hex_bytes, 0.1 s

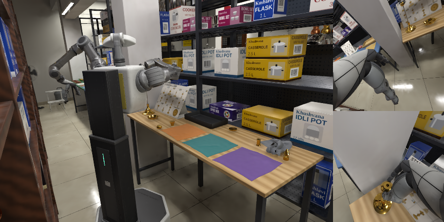R -211 309 2003, -41 91 6, 40 12 91, 21, tips 15 26 134, 17 78 135, 7 49 67, -11 47 60. L -812 327 1747, 0 100 0, -55 0 -84, 104, tips 9 10 133, 25 -112 135, 7 -113 135, -11 -113 131. Base. Camera 597, -2 28 96, 100 6 0

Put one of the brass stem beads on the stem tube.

7ED80F82F800800800F08800800800800800800800800800800800800800800800800800800000800800800800800800800800800800800800800800800
